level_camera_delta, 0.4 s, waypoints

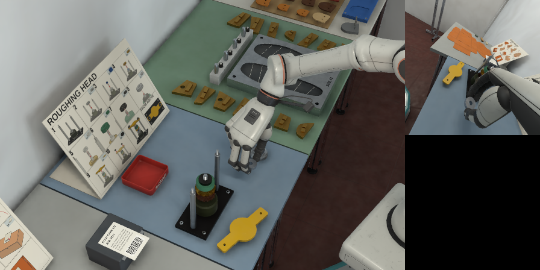R 142 1250 1048, 1 100 -1, -71 0 -70, 28, tips 21 42 176, 33 92 178, 8 91 177, -15 61 79, -31 59 72. Base. Camera 1350, 0 73 68, 100 0 0

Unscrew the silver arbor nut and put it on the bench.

R502571502501517502485t501515496i499492498m500495498r500500500l501500500 B500500500
